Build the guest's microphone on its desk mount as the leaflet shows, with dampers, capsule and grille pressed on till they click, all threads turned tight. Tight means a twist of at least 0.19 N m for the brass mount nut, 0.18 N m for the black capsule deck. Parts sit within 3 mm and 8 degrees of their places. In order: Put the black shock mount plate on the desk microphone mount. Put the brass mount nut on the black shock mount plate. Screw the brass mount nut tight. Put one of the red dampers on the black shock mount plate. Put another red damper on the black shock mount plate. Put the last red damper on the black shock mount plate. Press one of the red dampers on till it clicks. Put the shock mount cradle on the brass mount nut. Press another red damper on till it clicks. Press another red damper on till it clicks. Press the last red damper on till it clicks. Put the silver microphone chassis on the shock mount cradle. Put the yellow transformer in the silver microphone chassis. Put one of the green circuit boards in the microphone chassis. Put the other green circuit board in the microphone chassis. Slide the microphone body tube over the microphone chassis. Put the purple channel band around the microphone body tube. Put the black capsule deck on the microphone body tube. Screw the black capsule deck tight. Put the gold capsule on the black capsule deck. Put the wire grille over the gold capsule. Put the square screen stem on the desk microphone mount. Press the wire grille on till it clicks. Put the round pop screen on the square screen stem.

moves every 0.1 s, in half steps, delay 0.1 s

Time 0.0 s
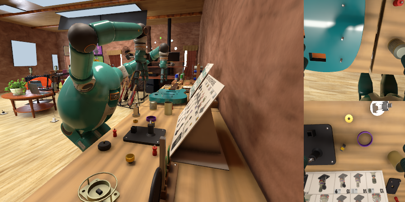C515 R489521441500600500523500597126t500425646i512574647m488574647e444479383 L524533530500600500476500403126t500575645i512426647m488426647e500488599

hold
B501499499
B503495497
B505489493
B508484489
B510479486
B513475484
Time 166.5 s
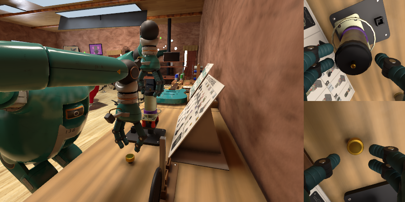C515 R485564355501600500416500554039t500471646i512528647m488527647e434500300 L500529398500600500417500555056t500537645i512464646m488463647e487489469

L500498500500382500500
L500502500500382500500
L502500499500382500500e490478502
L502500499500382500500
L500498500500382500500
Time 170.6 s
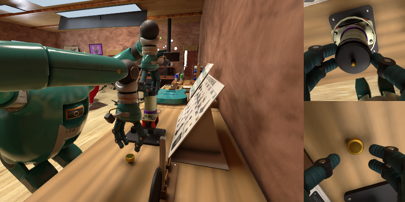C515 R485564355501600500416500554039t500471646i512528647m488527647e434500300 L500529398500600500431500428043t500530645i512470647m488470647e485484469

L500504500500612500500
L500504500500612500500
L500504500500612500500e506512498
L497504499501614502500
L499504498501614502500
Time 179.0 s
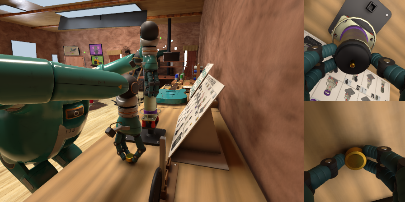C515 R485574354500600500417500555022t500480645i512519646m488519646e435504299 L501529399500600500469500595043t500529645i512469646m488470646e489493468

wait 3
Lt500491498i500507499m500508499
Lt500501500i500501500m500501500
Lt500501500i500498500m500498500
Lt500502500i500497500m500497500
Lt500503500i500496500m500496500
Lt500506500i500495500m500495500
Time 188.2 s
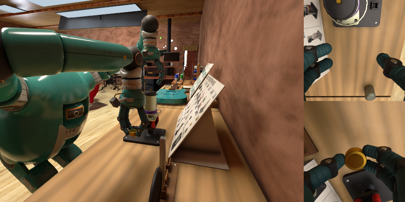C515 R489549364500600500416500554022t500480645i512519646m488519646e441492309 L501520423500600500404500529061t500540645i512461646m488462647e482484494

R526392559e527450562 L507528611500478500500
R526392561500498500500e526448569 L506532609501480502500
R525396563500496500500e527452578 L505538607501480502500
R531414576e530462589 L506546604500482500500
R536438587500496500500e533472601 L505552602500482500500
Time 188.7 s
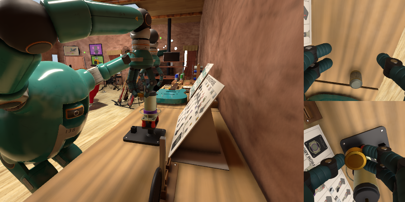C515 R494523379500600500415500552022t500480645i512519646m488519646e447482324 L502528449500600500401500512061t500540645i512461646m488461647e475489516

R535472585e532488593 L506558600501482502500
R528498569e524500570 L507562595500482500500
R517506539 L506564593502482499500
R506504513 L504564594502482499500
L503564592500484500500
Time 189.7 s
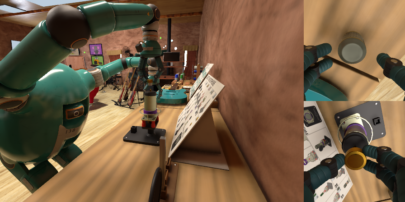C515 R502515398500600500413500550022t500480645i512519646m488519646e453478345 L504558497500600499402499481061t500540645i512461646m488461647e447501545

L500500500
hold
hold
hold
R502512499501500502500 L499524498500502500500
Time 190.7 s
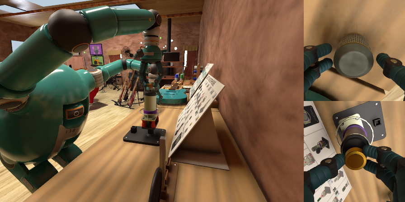C515 R502521398498600501413498550022t500480645i512519646m488519646e455481344 L504570497500600500402500482054t500536646i512465646m488465647e448502545

L500502500t500497500i500502500m500502500
R499504498 Lt500495498i500503499m500503499
Lt500492498i500505499m500506499
Li500506499
Lt500492499i500507499m500508499
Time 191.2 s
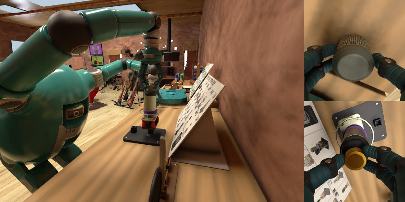C515 R502522398498600501413498550022t500480645i512519646m488519646e455482343 L504570497500600500402500481044t500531645i512469646m488469647e448502545

Li500507499
Li500507499
Lt500491498
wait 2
R500502500t500515494i500488496m500487495
R500504500t500526487i500480492m500479491
R500510500t500531483i500475489m500474488
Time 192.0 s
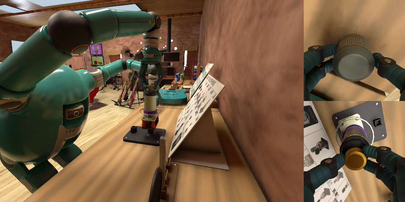C515 R502522398498600501413498550021t500481644i512518646m488518646e455482343 L504570497500600500402500481043t500531645i512470646m488470647e448502545

R500514500m500475489
R500520500
R500526500
R500530500
R499534498
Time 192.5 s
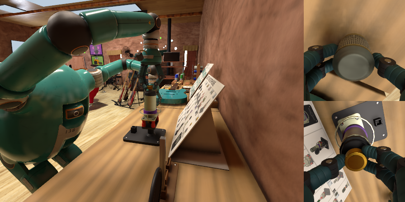C515 R502523398499600502413498550019t500482643i512517645m488518645e455483342 L504570497500600500402500481043t500531645i512470646m488470647e448502545

R499536498
Re503506497
hold
hold
R501516497 L501474493
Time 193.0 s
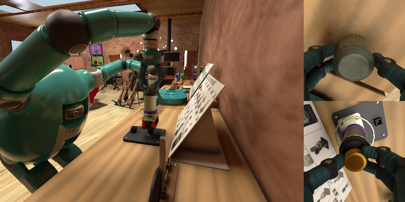C515 R502523398499600502413499550019t500481643i512517645m488517645e455482342 L503570497500600500402500481043t500531645i512470646m488470647e448502545

R502500499t500524489i500482493m500482493 L499446483
R500498500t500508497i500493498m500493498 L492430457
Rt500499500i500500499m500500499 L487426434
R499500498t500498500i500501500m500502500 L482426418500498500500e540482472
R501496497t500498500i500503500m500503500 L479426411e547476462
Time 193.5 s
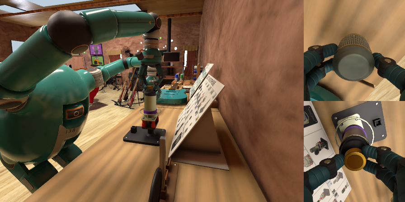C515 R502522398498600501413498550023t500479644i512518645m488518645e455482343 L502555487500600500402500481043t500531645i512470646m488470647e451501543

R502470495500502500500t500498500i500503500m500503500 L478426409
R501446487500508500500t500502500i500498500m500499500 L479430411499498503500
R501444462500520500500t500516495i500488497m500488497 L481428410
R504464433500532500500t500527488i500478492m500479493e479482466 L481428410500498500500
R509494405502544499500t500497503i500503502m500502502e475494437 L480428408500498500500
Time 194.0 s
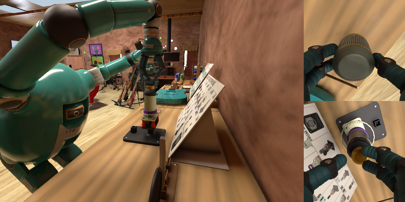C515 R502512390498600501421498561003t500491640i512510643m488511643e452478341 L496534461500600500402500479043t500531645i512470646m488470647e468492527

R509520389502552499500t500488506e473508422 L480428408
R510532382500556500500e472518421 L482432408500498500500
R510534382500556500500e470520426 L485436406500498500500
R508532383500556500500i500502500e469518433 L492442401500498500500
R508534383500558500500e467518440 L498450396
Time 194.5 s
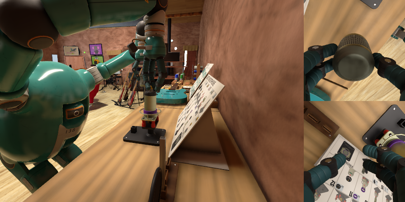C515 R505518363499600503456497590023t500479646i512520647m488520647e446480324 L492517438500600500402500478043t500531645i512470646m488470647e476484509

R509530385502556499500e471518447 L508460392500498500500
R508530383502556499500e473518453 L516470391
R509532385501556502500e477520462 L525482391500496500500
R509530391500552500500e480518469 L528490394
R507524412500542500500 L527498412499498498500
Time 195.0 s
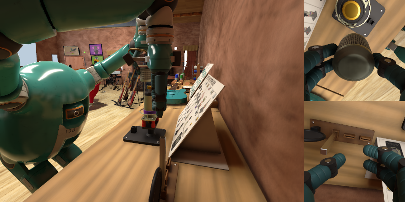C515 R508528329501600504511495599024t500479646i512520647m488520647e437487309 L497508407499600501403499475043t500531645i512470646m488470647e481476473

R505516437500530500500 L522500436
R502508469500516500500 L512502468
L505502491
hold
hold
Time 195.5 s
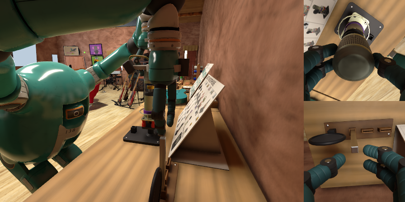C515 R509530320501600505526495597024t500479646i512520647m488520647e436488307 L501509398500600501403500475043t500531645i512470646m488470647e480477464

R500522500 L501510502
R499542503 L502520504
R498548501 L502530504
R500542500t500505500i500496500m500496500 L501534502
R500528500t500506500i500495500m500495500 L500530500e506506508
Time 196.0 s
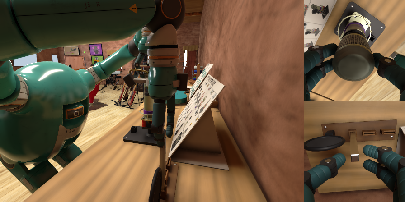C515 R509539321501600504526495597023t500480646i512519647m488520647e436492304 L501514398500600500403500475043t500531645i512470646m488470647e482479466

Ri500495500m500495500 L500524500
Rt500506500i500495500m500495500 L500518500
Rt500506500i500495500m500495500 L500516500
Rt500506500i500495500m500495500 L502508499
Rt500506500i500495500m500494500
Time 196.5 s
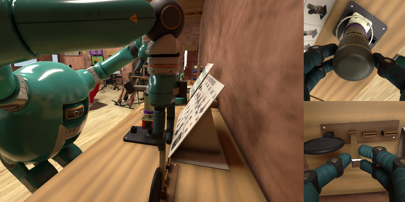C515 R509540321501600505526495597008t500488646i512513647m488513647e436492304 L501519398500600500403500475043t500531645i512470646m488470647e483480467

Rt500502499i500499499m500498499
R500502500t500505497i500497498m500496498
Rt500508496i500495498m500494497
Rt500509496i500494498m500493497
hold
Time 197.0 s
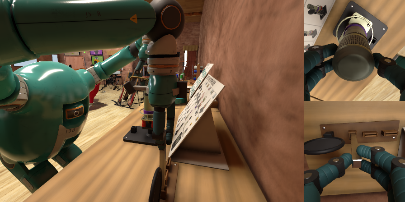C515 R509540321501600505526495597004t500490645i512510646m488512647e435492304 L501519398500600500403500475043t500531645i512470646m488470647e483481467

Rm500491497
Rt500506498i500499500m500493498
hold
Lt500494499i500505499m500505499
Rm500493497 Lt500498500i500502500m500502500
Lt500501500i500499500m500499500
Lt500502500i500498500m500498500
Lt500503500i500496500m500496500
Lt500504500i500496500m500496500
Lt500506500i500495500m500494500
Li500496500m500496500
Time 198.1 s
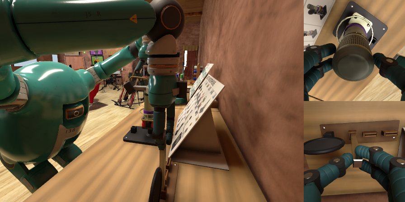C515 R509540321501600505526495597003t500491646i512509646m488512647e435492304 L501519398500600500403500475050t500534646i512467646m488467647e483481467

Lt500503500
hold
L500496500
L500474500
L503450501
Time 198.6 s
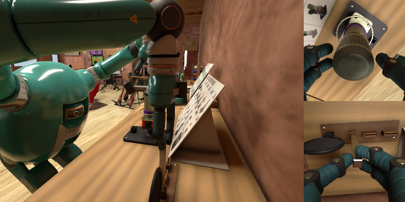C515 R509540321501600505525495597003t500491646i512509646m488512647e435492304 L501517398500600500403500475058t500539646i512463646m488463647e483480467

L522450506
L542468512
L547494512
L537512510
L519522505
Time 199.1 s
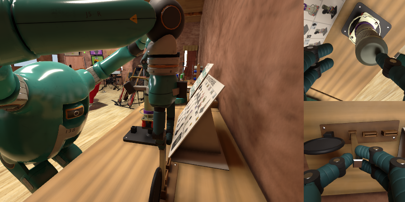C515 R509540321501600505525495597003t500491646i512509646m488512647e435492304 L509510401499600500403500475058t500539646i512463646m488463647e481478464

L507526501
L504538500
L506544499t500497501
L506544499t500497501
hold
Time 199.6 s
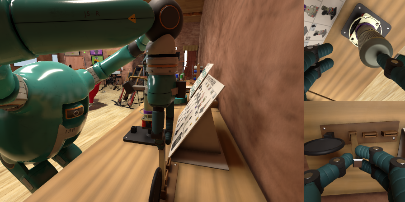C515 R509540321501600504525495597003t500491646i512509646m488512647e435492304 L509512401497600498403496476059t500540644i512463646m488463647e483480465

Lt500498502
Lt500498503
R504496500 L509538500
R504480500 L508526499
R503462501 L508510499
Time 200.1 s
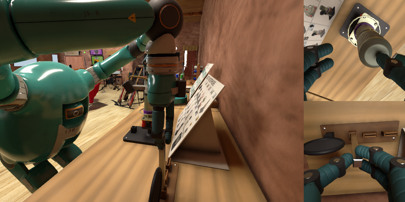C515 R509539321501600505526495597003t500491646i512509646m488512647e436492304 L509512401495600498403495476059t500539645i512463646m488463647e483481465

R501454506 L506500499t500497502
R496454515t500506497m500492497e499474513 L505488502
R489464540t500507497m500491497 L509472520
R478476564t500508496i500498499m500490496 L514462542t500499500
R469490585 L527476571t500501499e500488555
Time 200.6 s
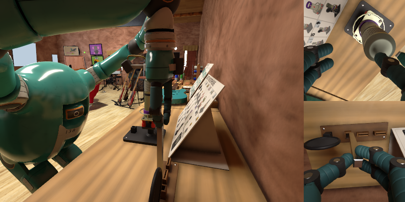C515 R506529329501600504525495597003t500491645i512509646m488512647e435487306 L512506405499600500403499475057t500537647i512463646m488463647e481478466

R468498592 L535496596499500498500e505496581
R467502595t500506497i500499499m500491496 L542506611e499498594
R466500598t500505498m500491497 L541508613t500501499e496500587
R465498596i500501500m500492497 L539506610e493506579
R465500596 L537506606e495512570
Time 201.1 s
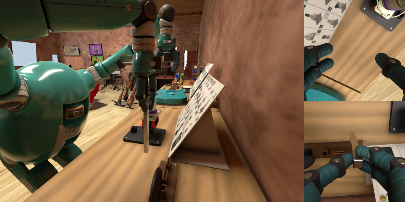C515 R498528351502600504525496597003t500491645i512509646m488512647e435484308 L520507430500600500403500475058t500538646i512463646m488463647e481477484

R467502595 L533506586e495512553
R467500595 L523504564
R467500595 L513504534
R466500593e520478541 L505500511
R465500594e520476546
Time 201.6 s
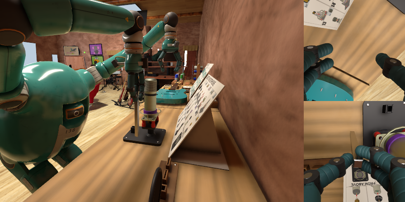C515 R488528377501600504525496597003t500491645i512509646m488512647e439479316 L526508447500600500403500475058t500538645i512463646m488463647e479480496

R466500593e522480550
R472500582e520486546 L500502500
R479500562e514488537
R488500533
R496500511
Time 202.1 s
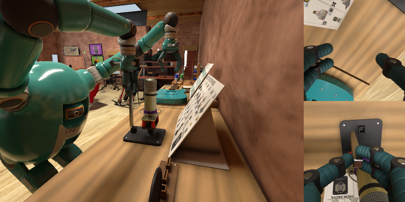C515 R480528397501600504525496597003t500491645i512509646m488512647e444474328 L527508448500600500403500475058t500538645i512463646m488463647e480480496

hold
hold
R502504510502498499500
R505510522504496498500
R507512525504494498500
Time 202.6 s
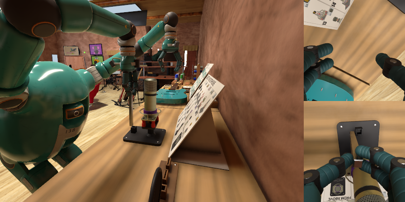C515 R480529400502600506524494597003t500491645i512509646m488512647e445475330 L526508447500600500403500475058t500538645i512463646m488463647e479480496

R507512521502492499500
R506514513
R502518506
R500522500
R499524498
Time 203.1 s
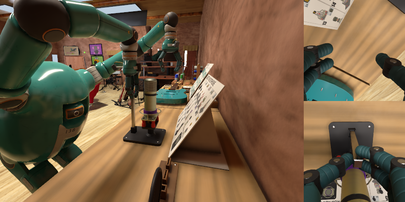C515 R481534403502600506521493598003t500491645i512509646m488512647e448477332 L526508447500600500403500475058t500538645i512463646m488463647e479480496

R499528498
R500528500e501504497
R500518500
hold
R500500500
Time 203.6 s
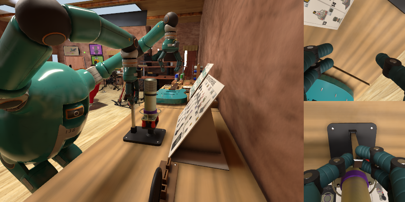C515 R481539403502600507521493598003t500491645i512509646m488512647e448478331 L526508447500600500403500475058t500538645i512463646m488463647e480480496

hold
Rt500504498m500493497
Rt500501499m500498499
Rt500499500i500501500m500501500
Rt500498500i500503500m500502500
Rt500497500i500504500m500503500
Rt500496500i500505500m500504500
Rt500492500i500509501m500507500
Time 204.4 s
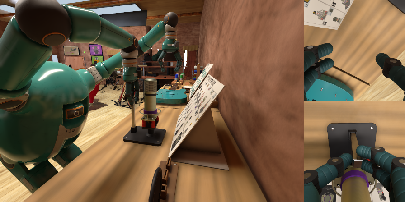C515 R481539403502600507521493598008t500488645i512511646m488515647e448478331 L526508447500600500403500475058t500538645i512463646m488463647e479480496

Ri500506501m500504500
Rm500502500
hold
R500496500t500499500m500499500
R498472496500502500500
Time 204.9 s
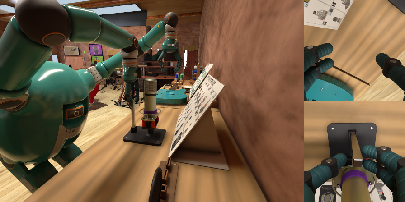C515 R481539403502600507521493598022t500481645i512518647m488520647e448478331 L526508447500600500403500475058t500538645i512463646m488463647e479480496

R497450488500506500500
R493456459500518500500
R488478427500532500500
R483498401498542501500e447496427
R484510389498548501500e440502423 L499500498
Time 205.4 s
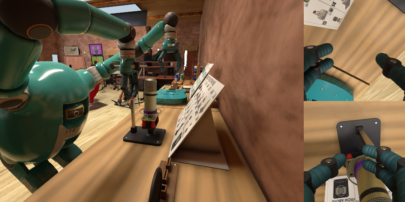C515 R480531395503600506533493594022t500480645i512518647m488519647e443476325 L526508448500600500403500475058t500538645i512463646m488463647e479480496

R492514386499552503500e439510426
R503516385499554503500e445518434
R517514388498554501500e453520446
R530514389498552501500e462520458
R538512392498552501500e470518467
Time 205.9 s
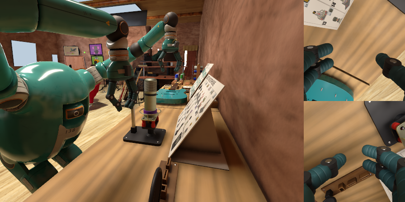C515 R481534361504600504576494565022t500480645i512518647m488519647e426480304 L526508447500600500403500475058t500538645i512463646m488463647e479480496

R543512394497554499500e479516476
R546512395499554498500e485516480
R545512393499552498500e491516484
R545510393499552498500e495514489
R544512396499552498500e502514495
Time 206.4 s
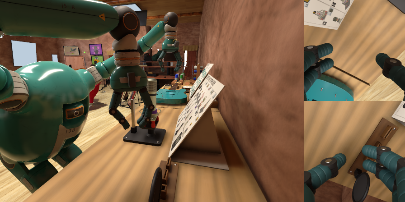C515 R493537333506600501598494521022t500480645i512518647m488519647e423484299 L526508447500600500403500475058t500538645i512463646m488463647e479480496

R542512397499552498500e508512499
R542510401499550498500
R534508422498540496500
R524506444499528498500
R513502470499514498500
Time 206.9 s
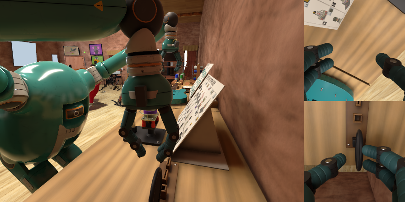C515 R504540310507600499598493480022t500480645i512518647m488519647e425487299 L526508447500600500403500475058t500538645i512463646m488463647e479480496

hold
hold
hold
hold
hold
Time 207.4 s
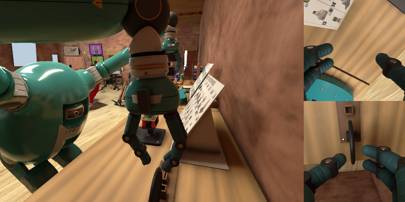C515 R505540306508600499596492474022t500480645i512518647m488519647e426488299 L526508447500600500403500475058t500538645i512463646m488463647e479480496

R500520500
R497542499
R497550499
R499542498t500504500i500496500m500495500
R500526500t500505500i500495500m500494500
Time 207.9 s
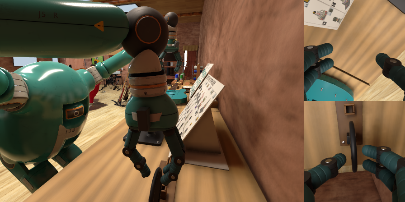C515 R505549306508600499596492475021t500481645i512518647m488518647e426491298 L526508447500600500403500475058t500538645i512463646m488463647e480480496

R500512500t500505500i500495500m500494500
Rt500505500i500495500m500494500
Rt500505500i500495500m500494500
Rt500505500i500495500m500494500
Rt500505500i500495500m500494500
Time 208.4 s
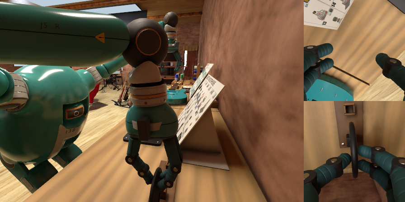C515 R505551306508600499596492474004t500489645i512510647m488509647e426492297 L526508447500600500403500475058t500538645i512463646m488463647e479480496

Rt500505500i500495500m500495499
Rt500505500i500495500
Rt500502499i500498499
R500498500t500505496i500496497m500495497
R500480500t500508495i500494496m500492496
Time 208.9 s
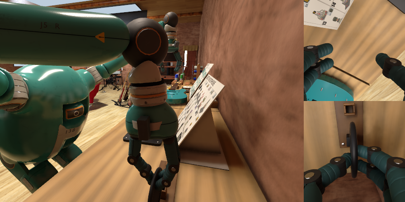C515 R505551306508600499596492474000t500491646i512508647m488506647e426491297 L526508447500600500403500475058t500538645i512463646m488463647e479480496

R499460503m500493497e499482507
R498450512e498476510
R494452522i500495498
R488456547
R481460572
